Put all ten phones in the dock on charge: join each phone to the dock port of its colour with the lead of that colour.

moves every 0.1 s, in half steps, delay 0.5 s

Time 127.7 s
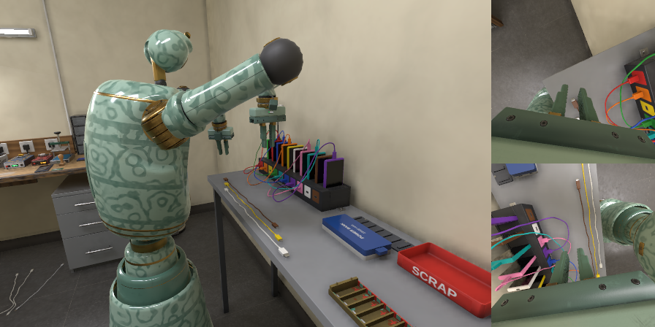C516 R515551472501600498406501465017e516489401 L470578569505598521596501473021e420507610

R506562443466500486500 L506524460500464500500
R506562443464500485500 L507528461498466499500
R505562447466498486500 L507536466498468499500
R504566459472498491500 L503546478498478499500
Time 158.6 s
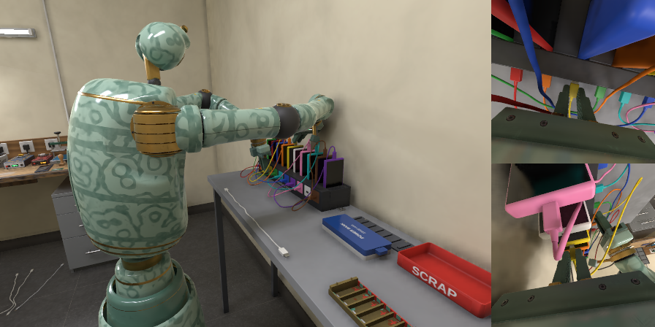C516 R549557529475567570406500466011e521524431 L517594546518598508534501406015e451513576

R499528502493500500500
hold
hold
R500514500497498500500 L511498505500500497500
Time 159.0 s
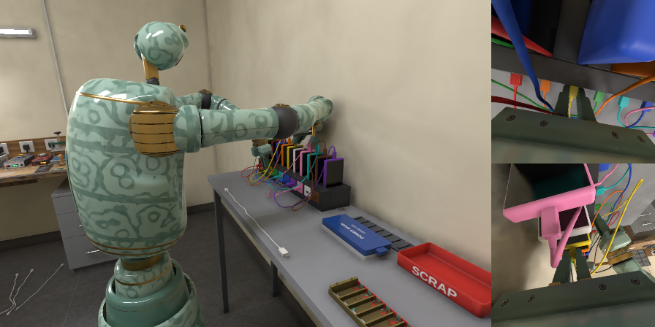C516 R548558529475567570406501466011e521525432 L519594547519598509535502406015e452513576

R501504498500498503500 L500498500499500502500
R501500498 L497498498499500502500
R500500500500500500510 L497498498500500500510
hold
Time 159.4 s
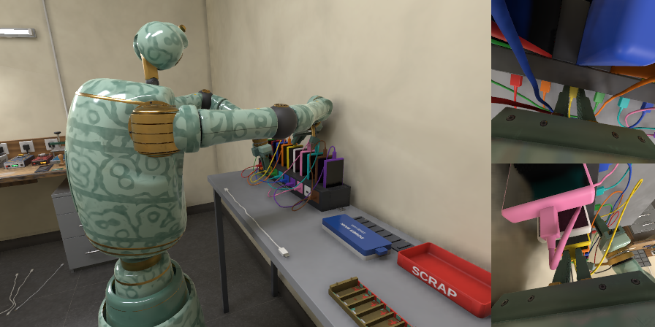C516 R548558529476568570406501466011e521525432 L519594547519598509535502406015e452513575

hold
hold
R500496497 L498496499
R504480481 L495472497
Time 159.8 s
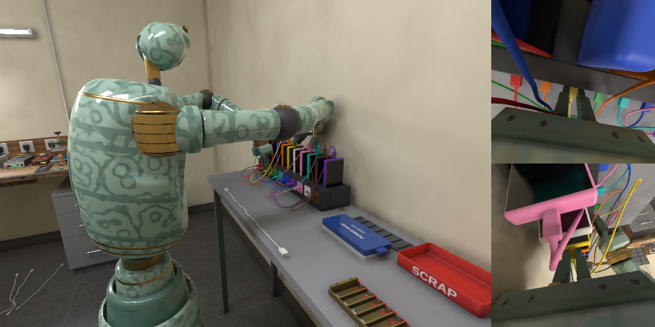C516 R549558529474567570406500465011e521525431 L519594547517598508534502406015e452513576

R509460462 L492442494500500500492
R499440453496500499500 L492418487501498498500
R482430453491500496500 L489408480503494500500
R467434443485500494500 L479408474504488498500
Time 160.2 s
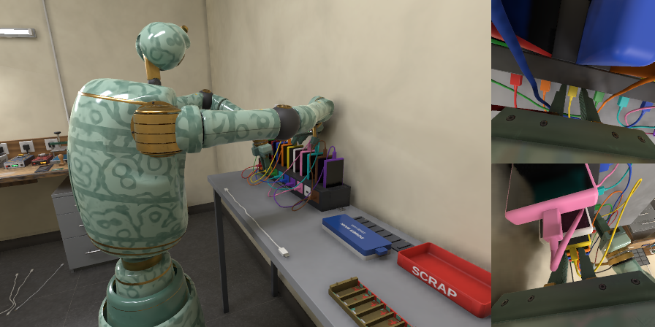C516 R549558529475567570406500466021e521525431 L519594546518598508534502406025e452513576

R461446427480498493500 L465416466507482497500e486444488
R462470408480498493500 L444446461509474497500e488452489
R467496397480500493500 L425478460511468498500
R472510393480500493500 L419496463512466496500
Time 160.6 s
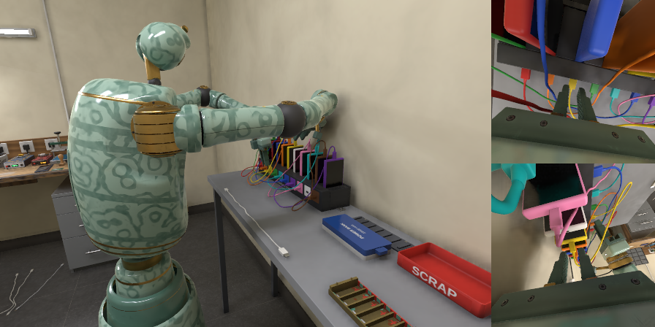C516 R549551522475568569406500466021e524521424 L518583545518598508535502406017e449507576

R473516391480498493500 L422500465513464495500
R474516390482498495500 L434504469513464495500
R476518388482500495500 L446510472512464496500
R474518390480500493500 L458514476512464496500
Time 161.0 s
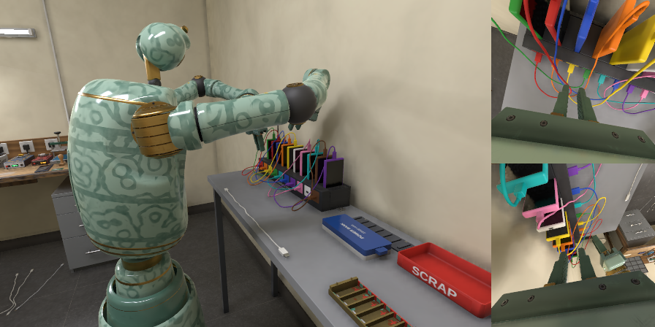C516 R542540508478577560406501465021e527511409 L511567539519597515547505412017e446496575

R474518390479498495500 L468516480511464495500
R474516390479498495500 L471518482512464494500
R474518390480498493500 L469518481513464495500
R475522392480498493500 L472516481513464495500
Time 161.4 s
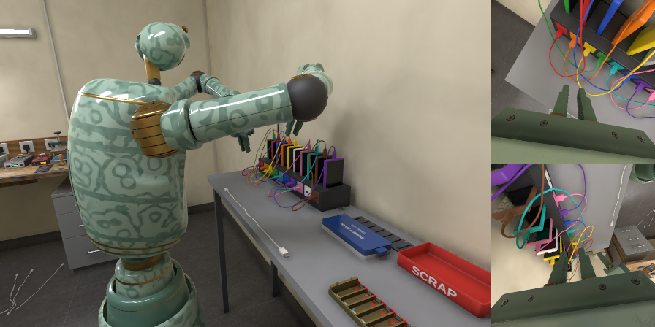C516 R536543485483585550406501466021e527508389 L495566531518594529568509427017e447492572

R475528392479500492500 L472518481512464496500
R477538394476500493500 L472518481511464495500
R479548397476500493500 L472518481511466495500
R480558403474498492500 L475520483513466495500
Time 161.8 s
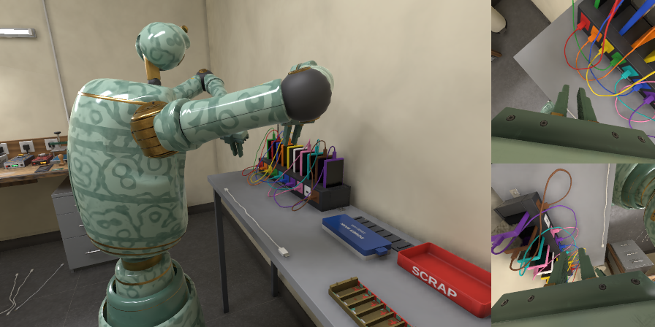C516 R531546463487592538406501465021e523506372 L488570527513591541585511449017e456491566

R481566409472498491500 L479524485513464495500
R483572415472500491500 L483526486512464494500
R483578420471500489500 L485528487511464495500
R483582423471500489500e487516484 L486530488512464496500
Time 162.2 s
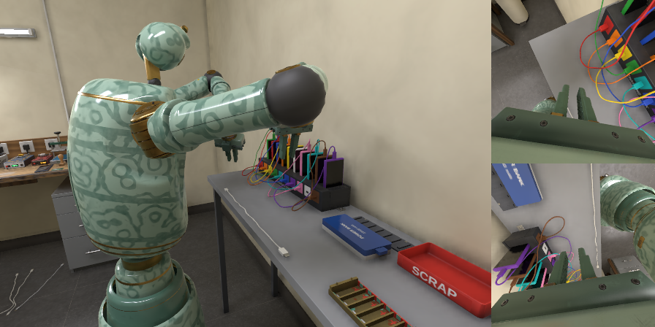C516 R526552440492597524406501465021e515506356 L482573523504586551596511473017e465494558

R484582428472498491500 L488532489513466495500
R486578436475498490500 L489534488512468494500
R488574448479500492500 L489538488509470494500
R492566465 L491548492507478497500e512556494
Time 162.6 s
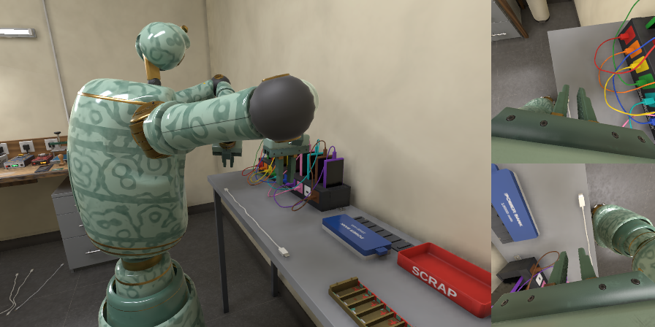C516 R522566421498600506406501465021e509510347 L478578520494581559600508500017e473499550

R496556485494500498500 L497554498503490500500
R498534496 L498536499
hold
L500500500
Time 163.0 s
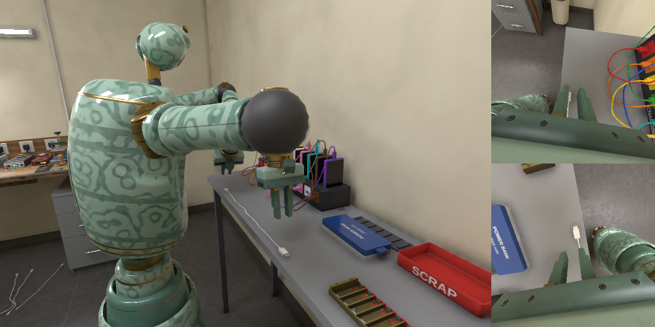C516 R518583406505599487407500464021e507514343 L475585517482576563597502525017e478508545

hold
hold
hold
R500516497 L499514504
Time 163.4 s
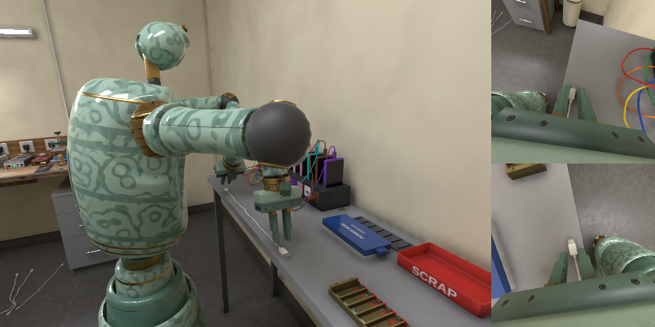C516 R517595402507598480406500465021e508518344 L474595517476574563594501535017e480518544

R500530497 L500530507
R501532498 L501532506
R500524500 L500524503
R498518499 L500518500
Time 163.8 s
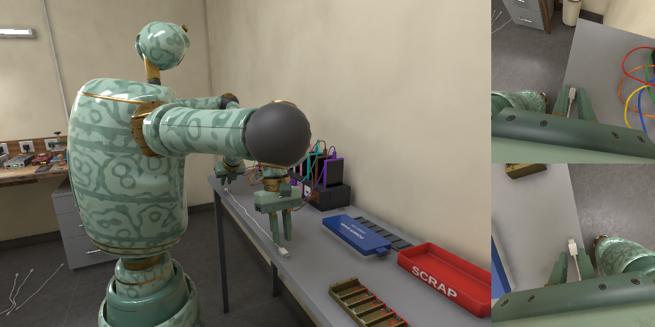C516 R517595402507598480406500465021e508518344 L474595517476574563594500535017e480518544

R500514500 L498514499
L498508499
R499504502
hold
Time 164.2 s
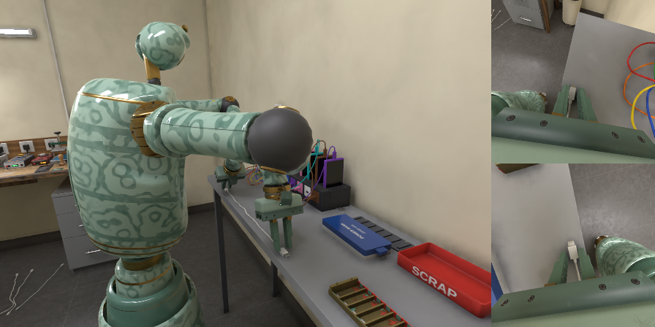C516 R518601401507598480406500465021e508520345 L475600518476574563594500535017e480521544

hold
R500504500500500500479 L500504500498500499483
hold
hold
